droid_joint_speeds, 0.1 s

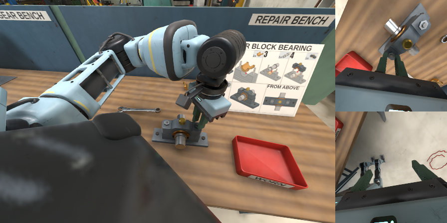R joints 45 115 18 124 130 -101 39, 310 -381 255, 0 0 -100, 0 -100 0, 110. L joints 126 40 -79 121 101 -100 -118, 413 150 115, 0 0 -100, 34 94 0, 21. Torso joints 362. Base. Head 46 47. Camera 185 58 403, 47 50 -73, 72 -69 0

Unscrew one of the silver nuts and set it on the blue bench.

[0.01, -0.01, 0.00, 0.00, 0.00, 0.00, 0.00, 0.00, -0.06, 0.00, -0.03, 0.02, -0.08, 0.04, 0.01, 0.81, 0.000, 0.000, 0.000, 0.00, 0.00, 0.00]
